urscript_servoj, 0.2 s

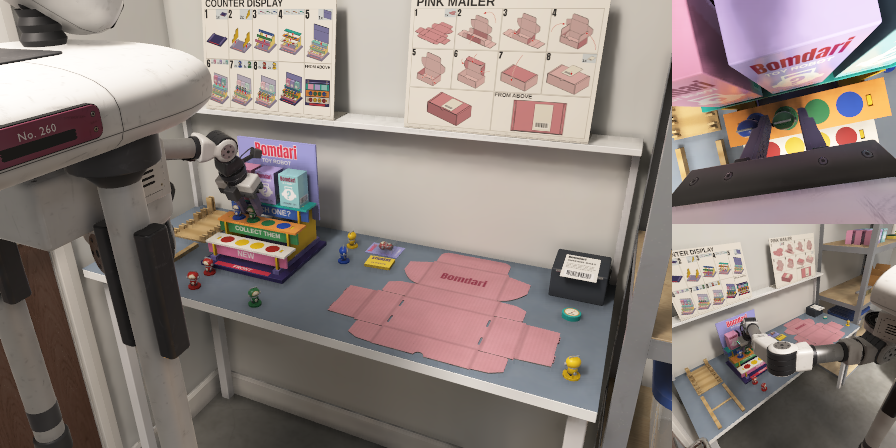R joints -69 98 100 92 93 57 156, 838 225 139, 42 0 -91, -1 -100 0, 38. Torso joints 678. Base. Camera -312 -653 737, 80 43 -41, 46 -89 -4
servoj([-1.2059, 1.7079, 1.7480, 1.6004, 1.6190, 0.9881, 2.7146])
rq_move(166)
set_torso([0.678])
set_base([0.000, 0.000, 0.0000])

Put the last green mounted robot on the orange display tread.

servoj([-1.2341, 1.7387, 1.7244, 1.6396, 1.5984, 1.0069, 2.7021])
